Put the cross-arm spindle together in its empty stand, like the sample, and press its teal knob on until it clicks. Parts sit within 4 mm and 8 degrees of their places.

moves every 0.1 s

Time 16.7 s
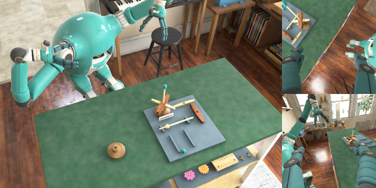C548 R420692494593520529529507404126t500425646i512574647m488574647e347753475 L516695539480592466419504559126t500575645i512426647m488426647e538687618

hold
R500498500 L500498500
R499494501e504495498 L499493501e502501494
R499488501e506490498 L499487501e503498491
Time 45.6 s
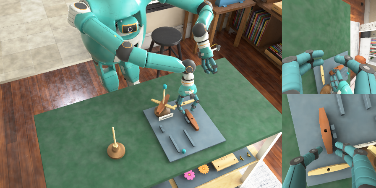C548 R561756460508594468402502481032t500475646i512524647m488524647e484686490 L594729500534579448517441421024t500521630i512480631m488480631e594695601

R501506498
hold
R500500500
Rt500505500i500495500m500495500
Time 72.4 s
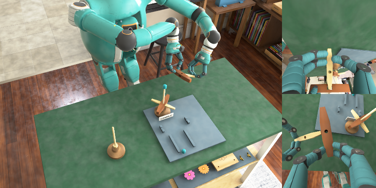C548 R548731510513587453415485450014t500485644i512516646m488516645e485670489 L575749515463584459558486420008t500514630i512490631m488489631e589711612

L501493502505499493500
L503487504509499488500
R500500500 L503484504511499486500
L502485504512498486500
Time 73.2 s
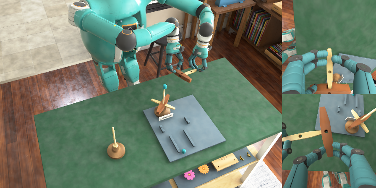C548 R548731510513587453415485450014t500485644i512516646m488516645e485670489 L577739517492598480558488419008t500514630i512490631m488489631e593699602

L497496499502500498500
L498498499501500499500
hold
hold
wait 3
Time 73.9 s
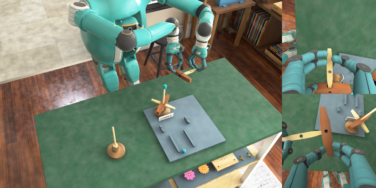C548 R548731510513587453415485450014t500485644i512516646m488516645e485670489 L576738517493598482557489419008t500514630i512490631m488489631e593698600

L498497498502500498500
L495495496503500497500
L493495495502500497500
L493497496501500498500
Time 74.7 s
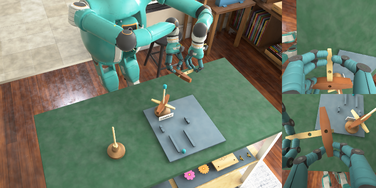C548 R548731510513587453415485450014t500485644i512516646m488516645e485670489 L571736513498599485557489418008t500514630i512490631m488489631e592697592

L496499498
L498500499
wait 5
Lt500497498i500503498m500503499
Lt500501500i500501500m500501500
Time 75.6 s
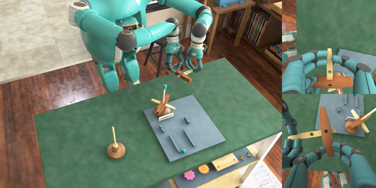C548 R548731510513587453415485450014t500485644i512516646m488516645e485670489 L570736513497599485557489418008t500514630i512490631m488489631e591697591

L500499500t500502500i500498500m500498500
Lt500503500i500497500m500497500
Lt500505500i500492500m500493500
Lt500505500i500492500m500493500
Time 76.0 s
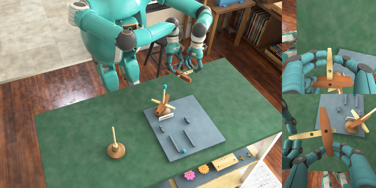C548 R548731510513587453415485450014t500485644i512516646m488516645e485670489 L570736513497599485557489418014t500517630i512487631m488486631e591697591

Lt500503500
L501500501
Ri500485494m500487496 L507501505i500499500e501503506
L513503509
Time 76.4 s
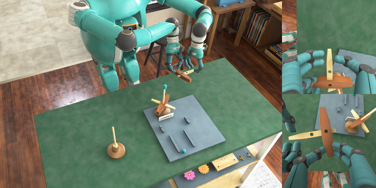C548 R548731510513587453415485450014t500485644i512516646m488516645e485670489 L572736514498599485557489418023t500521630i512481631m488481631e591697592

L516505512
L517504512
L516506506
L514508497
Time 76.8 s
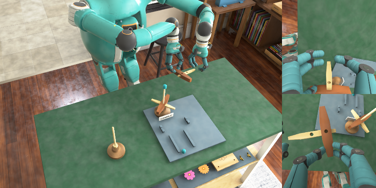C548 R548731510513587453415485450014t500485644i512516646m488515646e485670489 L579738518497599485557489418023t500521630i512481631m488481631e593697598

L510508492
L506506491
L503504494
L502502497
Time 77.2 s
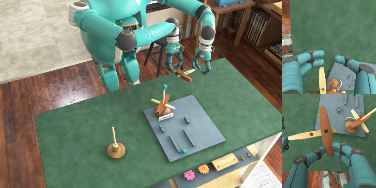C548 R548731510513587453415485450014t500485644i512516646m488515646e485670489 L582741515497599486557490418023t500521630i512481631m488481631e592698596

hold
hold
hold
L498498498
L497496496
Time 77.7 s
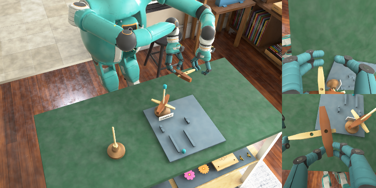C548 R548731510513587453415485450014t500485644i512516646m488515646e485670489 L582740514498599485557489418023t500521630i512481631m488481631e592698596

L494495495
L492497494
L491497493
L491497493
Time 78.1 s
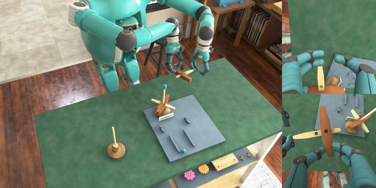C548 R548731510513587453415485450014t500485644i512516646m488515646e485670489 L578739511498599485557489418023t500521630i512481631m488481631e591697593

L491498493
L491498493
L492498495
L494499496
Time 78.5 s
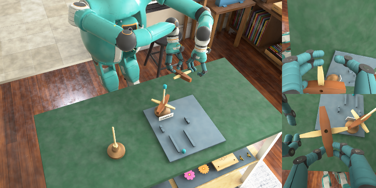C548 R548731510513587453415485450014t500485644i512516646m488515646e485670489 L575738509498599485557489418023t500521630i512481631m488481631e590697589

hold
hold
hold
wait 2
L499500499
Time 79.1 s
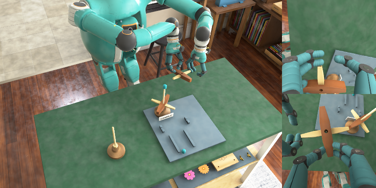C548 R548731510513587453415485450014t500485644i512516646m488515646e485670489 L574738508498599485557489418023t500521630i512481631m488481631e590697588

L498499498
hold
L499500500
hold
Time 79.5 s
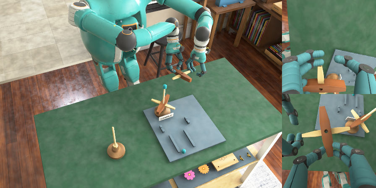C548 R548731510513587453415485450014t500485644i512516646m488515646e485670489 L574738508498599485557489418023t500521630i512481631m488481631e590697588

hold
hold
R494496494500499500500 L506498505
R486490486501498501500 L513497509
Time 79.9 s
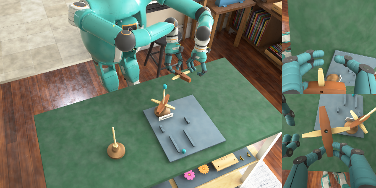C548 R546730508513587453416485449014t500485644i512516646m488515646e484669488 L576737509498599485557489418023t500521630i512481631m488481631e590697589

R478481479501497501500 L514496510498500498500
R472475475501496501500t500516494m500486495 L511497509495499496500
R469470474501495501500 L507499507492498493500
R468467474501494501500 L502500504489498491500
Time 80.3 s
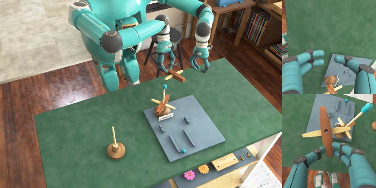C548 R534718498516588455420485442014t500484644i512516646m488515646e471662476 L580736513506597476557477421023t500521630i512481631m488481631e593697596

R468466474502494501500 L500500502488499490500
R468468473502494501500 L501500502488498489500
R467470472502493502500 L501501503488498489500
R466473471502492502500 L500501503488498490500
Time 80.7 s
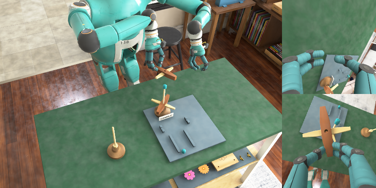C548 R519704485520589460427486433014t500484645i512516646m488515646e450654467 L581736513522589459553454429023t500521630i512481631m488481631e594699605

R465478468502492501500 L498501501490499492500
R465483465502491501500 L496502499492499494500
R465489463502490501500 L496501498494499496500
R465495461503490502500 L498500498496500497500
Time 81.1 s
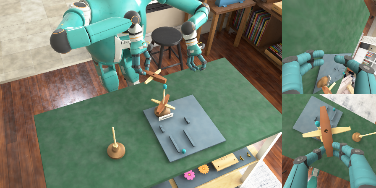C548 R504698470524591466437488423014t500484645i512516646m488515646e424652463 L579736513530581450550442436023t500521630i512481631m488481631e593702609

R466501459503489502500 L500499499498500498500
R467504458503489501500 L500500500
R467507458503488500500
R468509458502487500500
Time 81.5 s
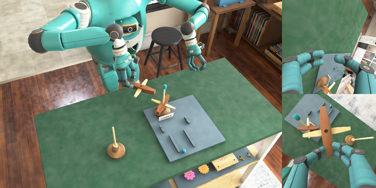C548 R489700451528592474452491413014t500484645i512516646m488515646e401654466 L579736513531580449549441436023t500521630i512481631m488481631e593702609

R469509458502487500500
R469510458503486501500
R470511457503485501500
R471511458503485500500
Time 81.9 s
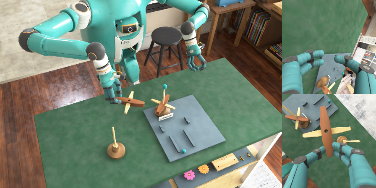C548 R476704432532593485472494404014t500484645i512516646m488515646e390656470 L579736513531581449549441436023t500521630i512481631m488481631e593702609

R472511459502485499500
R474510463502486499500e500505499
R481508473502489500500e505502497
R490504484501493500500e505503497
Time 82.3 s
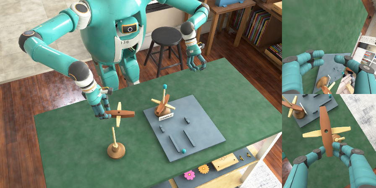C548 R466708418535593495490498401014t500484645i512516646m488515646e389658470 L579736513531581449549441436023t500521630i512481631m488481631e593702609

R495502492
R497501496499499500500
R498501499500499501500
hold
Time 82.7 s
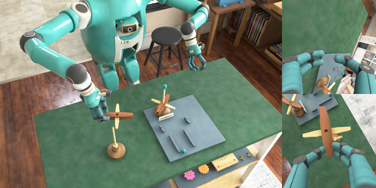C548 R465709416535594495492498400014t500484645i512516646m488515646e390659469 L579736513531581449549441436023t500521630i512481631m488481631e593702609

R501500500500500500500
hold
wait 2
R496500491
R493500482501500499500
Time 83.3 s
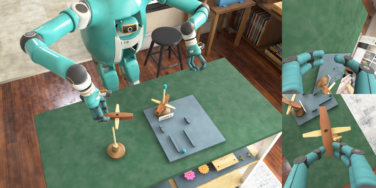C548 R465709415535594495492498400014t500484645i512516646m488515646e390660469 L579736513531581449549441436023t500521630i512481631m488481631e593702609

R492500478t500517492
R491501478501500499500
R494503484500500499500
R497505491
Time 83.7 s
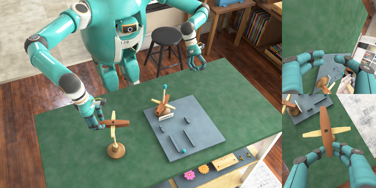C548 R461709406537593497492500400014t500484645i512516646m488515646e395662467 L579736513531581449549441436023t500521630i512481631m488481631e593702609

R499506497
R499506499500500500500
R500506500
R500505500
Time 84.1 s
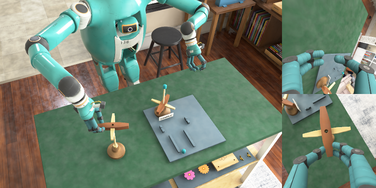C548 R461712405537593497492499400014t500484645i512516646m488515646e395663466 L579736513531581449549441436023t500521630i512481631m488481631e593702609

R500505500
R500505500
hold
R500501500
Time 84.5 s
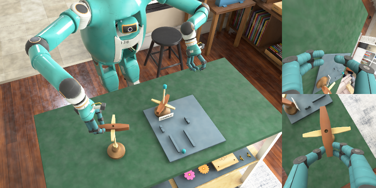C548 R461714405537593496492499400014t500484645i512516646m488515646e395664466 L579736513531581449549441436023t500521630i512481631m488481631e593702609

hold
hold
R500510500
R500520501
R500527501
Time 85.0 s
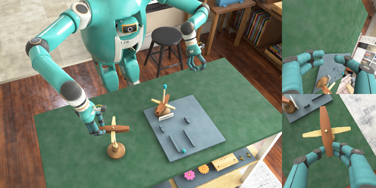C548 R461718405537593497492499400014t500484645i512516646m488515646e394665466 L579736513531581449549441436023t500521630i512481631m488481631e593702609

R500528500
R500530500
R499530501
R499530501i500487495
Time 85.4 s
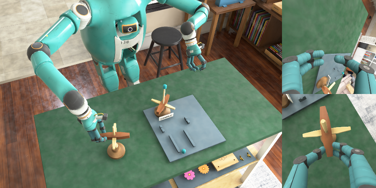C548 R461732405537593497492499400014t500484645i512516646m488515646e394671466 L579736513531581449549441436023t500521630i512481631m488481631e593702609

R500529500
R500526500
R500520500
R501513500
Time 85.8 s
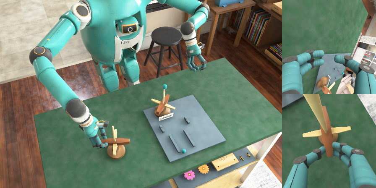C548 R461743405537593496492499400014t500484644i512516646m488515646e395676466 L579736513531581449549441436023t500521630i512481631m488481631e593702609

R500509501
R500505500
R500503500
hold
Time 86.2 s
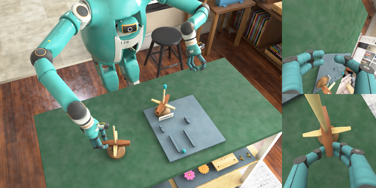C548 R461746405537593496492499400014t500484644i512516646m488515646e396677466 L579736513531581449549441436023t500521630i512481631m488481631e593702609

hold
hold
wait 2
Rt500509497i500493498m500493498 L499492501
Rt500501500i500499500m500499500 L498482503
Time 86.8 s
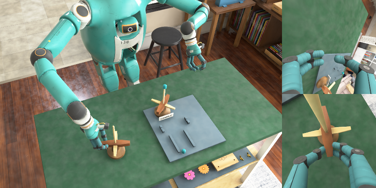C548 R461746405537593496492499400014t500484645i512516646m488515646e396677466 L579735513531581449549441436023t500521630i512481631m488481631e593702609

Rt500498500i500501500m500501500 L497470505
Rt500498500i500503500m500503500 L496463507
Rt500497500i500504500m500504500 L496457507501500500500
R500500500t500493500i500507500m500508500 L495455508
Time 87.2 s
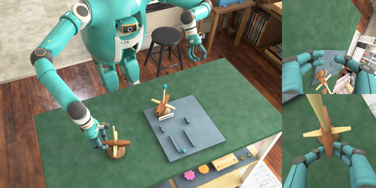C548 R461746405537593496492499400020t500481645i512519646m488518646e396677466 L578719516531581450549441436023t500521630i512481631m488481631e595694607

Rt500493500i500506500m500507500 L495457507501500501500
R498499500i500505500m500506500 L496462507
R492495500t500497500 L497471505
R485492500 L498481503
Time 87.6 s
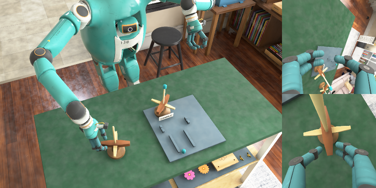C548 R460745405537593496492499400034t500474645i512525646m488525646e394676466 L576703519530581450550442435023t500521630i512481631m488481631e597686604

R481489500 L499491501
R480487500e487487505
R482482501497501501500
R486477502493503502500
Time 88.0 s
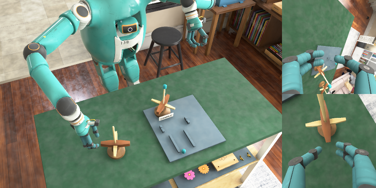C548 R451739405536593494491497400035t500473645i512526646m488526646e388671469 L575701519530581450550442435023t500521630i512481631m488481631e597685603

R492467504488505504500
R497459506485506505500
R499452506484506505500
R499450504485506505500
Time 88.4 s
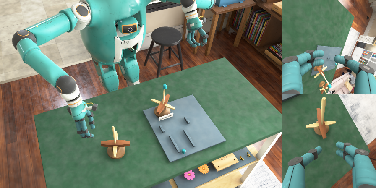C548 R449721407529591471484475404035t500473645i512526646m488526646e379659475 L576700519530581450550442435023t500521630i512481631m488481631e597684603

R497452501487505504500 L500500500
R496456498489504504500
R496467496493503503500
R498478496496502501500
